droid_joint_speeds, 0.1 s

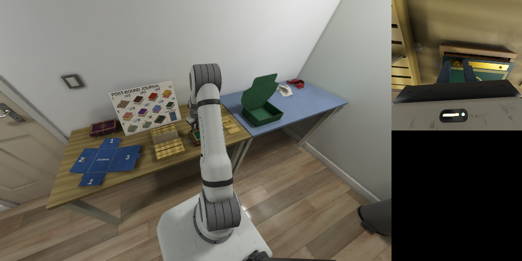R joints 19 43 97 0 40 155, 594 -184 77, 0 0 -100, 11 -99 0, 27. Torso joints 506. Base. Camera -5 114 758, 61 -31 -72, -45 -89 0

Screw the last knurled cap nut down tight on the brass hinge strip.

[0.01, -0.03, 0.01, 0.00, 0.02, -0.01, 0.71, 0.000, 0.000, 0.000, 0.00]
